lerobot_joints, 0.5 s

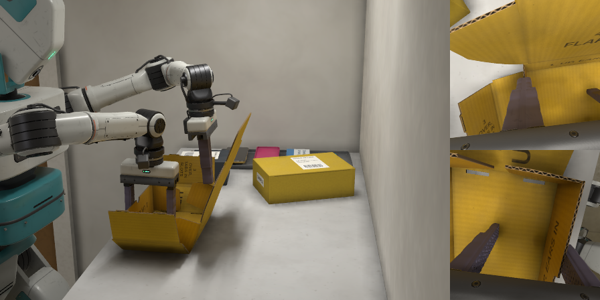R joints 108 12 -104 89 -70 81 -24, 436 -7 816, -3 0 -100, -99 -13 3, 84. L joints 110 29 -97 83 -77 94 -119, 524 152 898, 7 1 -100, 14 -99 0, 0. Torso joints 202. Base. Camera 1048 -1263 1411, -31 91 -28, 95 32 -1
{"right_j1.pos": 108.0, "right_j2.pos": 11.9, "right_j3.pos": -104.0, "right_j4.pos": 89.4, "right_j5.pos": -70.4, "right_j6.pos": 81.2, "right_j7.pos": -24.0, "right_grip.pos": 66, "left_j1.pos": 110.2, "left_j2.pos": 29.4, "left_j3.pos": -96.7, "left_j4.pos": 82.7, "left_j5.pos": -76.7, "left_j6.pos": 93.6, "left_j7.pos": -119.3, "left_grip.pos": 0, "t1.pos": 201.5, "forward.pos": 0.0, "left.pos": 0.0, "turn_left.pos": 0.0}

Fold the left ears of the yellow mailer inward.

{"right_j1.pos": 106.6, "right_j2.pos": 11.3, "right_j3.pos": -104.5, "right_j4.pos": 87.5, "right_j5.pos": -69.7, "right_j6.pos": 81.7, "right_j7.pos": -25.3, "right_grip.pos": 66, "left_j1.pos": 109.9, "left_j2.pos": 33.2, "left_j3.pos": -97.1, "left_j4.pos": 93.3, "left_j5.pos": -73.2, "left_j6.pos": 92.9, "left_j7.pos": -112.5, "left_grip.pos": 0, "t1.pos": 201.5, "forward.pos": 0.0, "left.pos": 0.0, "turn_left.pos": 0.0}
